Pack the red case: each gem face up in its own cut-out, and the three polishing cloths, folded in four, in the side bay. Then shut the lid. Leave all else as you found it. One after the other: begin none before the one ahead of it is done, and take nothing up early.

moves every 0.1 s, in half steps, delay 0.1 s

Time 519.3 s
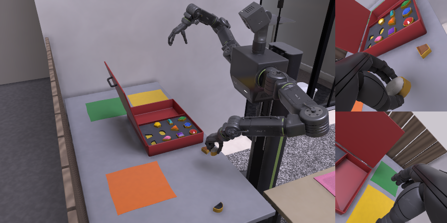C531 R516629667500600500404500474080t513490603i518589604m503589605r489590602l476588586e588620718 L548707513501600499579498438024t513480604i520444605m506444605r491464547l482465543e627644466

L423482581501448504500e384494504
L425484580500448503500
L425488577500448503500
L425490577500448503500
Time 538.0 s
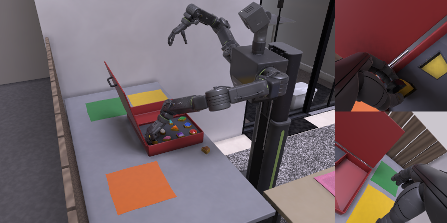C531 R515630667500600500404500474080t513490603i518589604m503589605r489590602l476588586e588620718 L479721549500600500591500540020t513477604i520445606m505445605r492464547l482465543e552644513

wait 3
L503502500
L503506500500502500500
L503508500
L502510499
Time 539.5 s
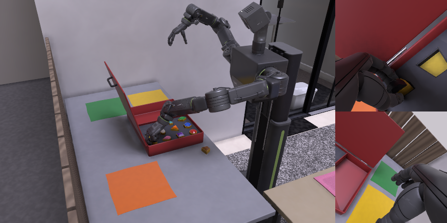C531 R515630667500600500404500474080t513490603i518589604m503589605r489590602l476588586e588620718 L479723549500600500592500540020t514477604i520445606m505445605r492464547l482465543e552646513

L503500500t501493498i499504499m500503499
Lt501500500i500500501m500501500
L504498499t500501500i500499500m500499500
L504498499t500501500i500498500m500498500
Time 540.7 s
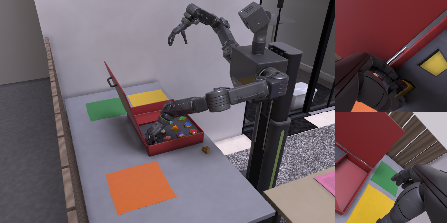C531 R515630667500600500404500474080t513490603i518589604m503589605r489590602l476588586e588620718 L479723549500600500592500540030t513482605i521438606m505441605r492465551l482467545e552646513

L507454500m500498500r500501501l500500501
L522426499i500501499l500500502
L539408499t499500500r500500502l500500502
L559402496m500501500r500500502l500500502
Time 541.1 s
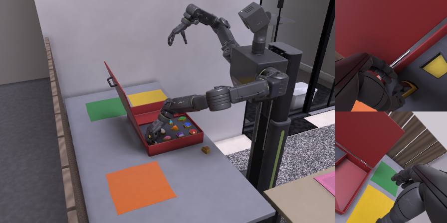C531 R515630667500600500404500474080t513490603i518589604m503589605r489590602l476588586e588620718 L480716549500600500592500540030t513482605i520439605m505439605r492466552l482467547e553640510

L578406495499504498500l500500502
L592422494499516498500i499500500r500500501e547434436
L600440494499530498500r500500501l500500502
L598458495500540497500
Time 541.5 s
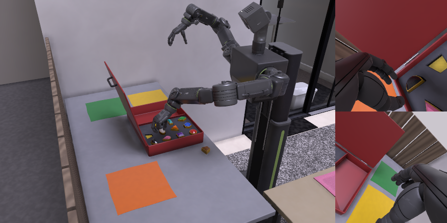C531 R515630667500600500404500474080t513490603i518589604m503589605r489590602l476588586e588620718 L491702549499600500593501536030t512482605i520439605m505440605r492465554l482467549e559631500

L592472494500546497500t500503500i500497500m500497500r500501501
L585482497502550499500t500508500i500491500m500491500
L579492496502550499500t500509500i500491500m500490500e559484442
L575496497502550499500
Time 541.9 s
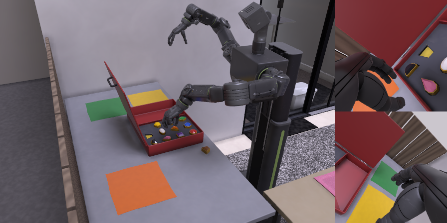C531 R515630667500600500404500474080t513490603i518589604m503589605r489590602l476588586e588620718 L503697548500600499599501517037t512485605i520436605m505436605r492466555l482467550e566628492

L572500497500550497500
L570504498499550498500
L568508497502550499500
L566514496502550499500
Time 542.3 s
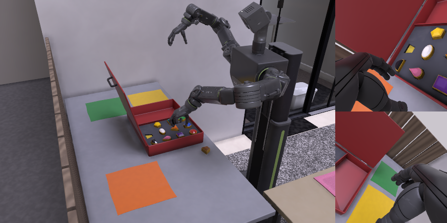C531 R515629667500600500404500474080t513490603i518589604m503589605r489590602l476588586e588620718 L515697547500600499599500488049t512491605i520430605m505429605r492466555l482467550e576626483

L565516497502548499500
L565520497500548500500e546500471
L565524497500548500500e546500471
L565526497500548500500e546510471
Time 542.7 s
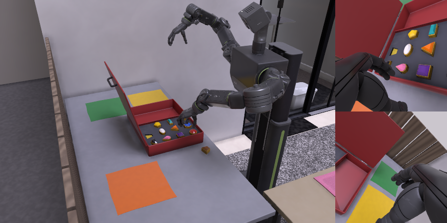C531 R516629667500600500404500474080t513490603i518589604m503589605r489590602l476588586e588620718 L525699547500600500593500463049t512491605i520430605m505429605r492466555l482467550e584627478

L562530497502550499500e544522472
L562536497502550499500e544532472
L562542497502550499500e543536474
L565552497500548500500e541544475
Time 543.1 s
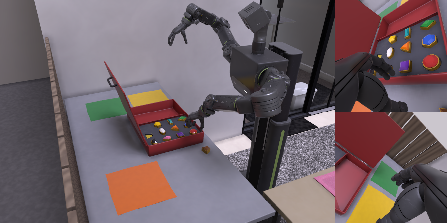C531 R516629667500600500404500474080t513490603i518589604m503589605r489590602l476588586e588620718 L534703546500600500580500440049t512491605i520430605m505429605r492466555l482467550e591631474

L565562497500546500500e536554481
L562580497500542500500e530562483
L555594497500534500500
L540596498500522500500
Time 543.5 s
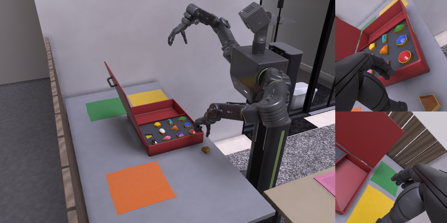C531 R516629667500600500404500474080t513490603i518589604m503589605r489590602l476588586e588620718 L543710546500600500565500424049t512491605i520430605m505429605r492466555l482467550e595637471

L529586499
L517562500
hold
hold
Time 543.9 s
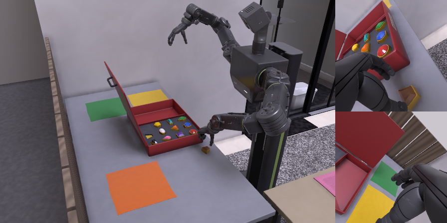C531 R516629667500600500404500474080t513490603i518589604m503589605r489590602l476588586e588620718 L548724546500600500558500418049t512491605i520430605m505429605r492466555l482467550e596646471

hold
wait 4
L498504501
hold
hold
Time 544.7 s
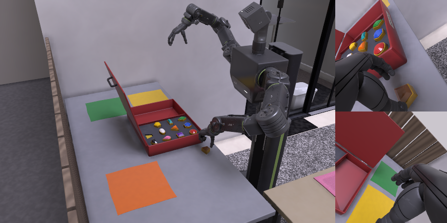C531 R516629667500600500404500474080t513490603i518589604m503589605r489590602l476588586e588620718 L548725546500600500558500418049t512491605i520430605m505429605r492466555l482467550e596646471

hold
hold
L502526499
L499546498500502500500
L499560498
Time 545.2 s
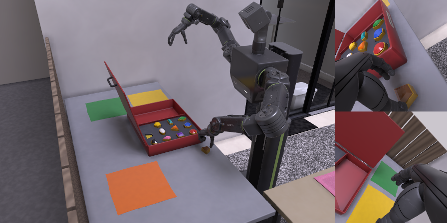C531 R516629667500600500404500474080t513490603i518589604m503589605r489590602l476588586e588620718 L548727546500600500558500418049t512491605i520430605m505429605r492466555l482467550e595648471

L499556498
L502542499
hold
hold
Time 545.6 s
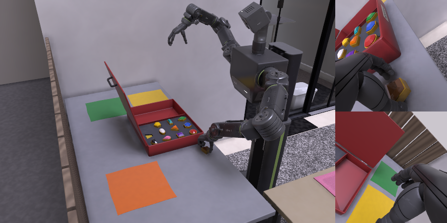C531 R516629667500600500404500474080t513490603i518589604m503589605r489590602l476588586e588620718 L547734546500600500557500418049t512491605i520430605m505429605r492466555l482467550e593652472

hold
hold
Lt500497500i500503500m500503500
Lt500495500i500505500m500505500
Lt500495500i500505500m500505500
